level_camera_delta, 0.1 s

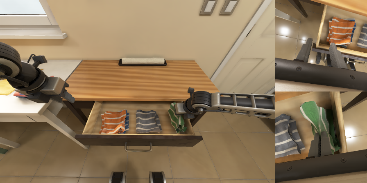R 237 480 292, 0 95 31, 100 0 0, 3. L -287 297 245, 1 96 29, 100 -1 0, 41. Base. Head 0 46. Camera 1260, 0 72 70, 100 0 0

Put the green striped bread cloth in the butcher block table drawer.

R487512501500500500499 L500500500 B500500500
